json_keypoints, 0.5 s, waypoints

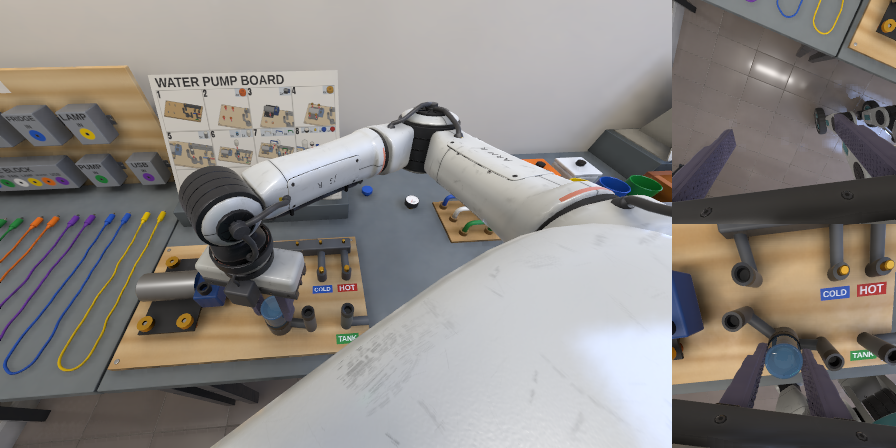R 333 -45 87, 0 0 -100, -70 -71 0, 44. L 330 430 270, 0 0 -100, 0 -100 0, 128. Base. Head -34 49. Camera 135 -44 509, 54 -37 -76, -56 -83 0
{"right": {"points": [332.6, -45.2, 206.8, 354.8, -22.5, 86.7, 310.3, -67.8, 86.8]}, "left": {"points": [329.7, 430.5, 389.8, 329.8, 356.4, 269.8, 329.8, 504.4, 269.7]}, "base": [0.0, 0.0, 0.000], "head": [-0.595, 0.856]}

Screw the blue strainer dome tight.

{"right": {"points": [332.6, -45.0, 206.8, 360.6, -18.0, 86.7, 304.3, -72.0, 86.8]}, "left": {"points": [329.6, 430.5, 389.8, 329.7, 356.5, 269.9, 329.7, 504.5, 269.8]}}
